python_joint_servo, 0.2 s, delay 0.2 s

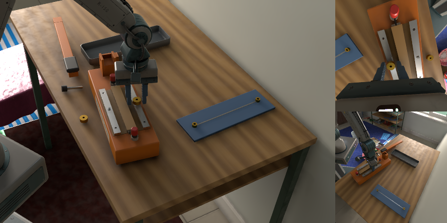R joints 16 24 -15 116 9 40 104, 451 -224 89, 1 0 -100, -63 77 -1, 31. Torso joints 451. Base. Camera -327 -757 909, 64 36 -68, 52 -86 4
arm.servo_j([0.276, 0.423, -0.265, 2.023, 0.154, 0.699, 1.819])
arm.gripper.move(0.031)
torso.move(0.451)
base.move(0.000, 0.000, 0.000)

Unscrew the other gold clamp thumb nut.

arm.servo_j([0.155, 0.445, -0.416, 2.019, 0.255, 0.715, 2.317])
arm.gripper.move(0.000)
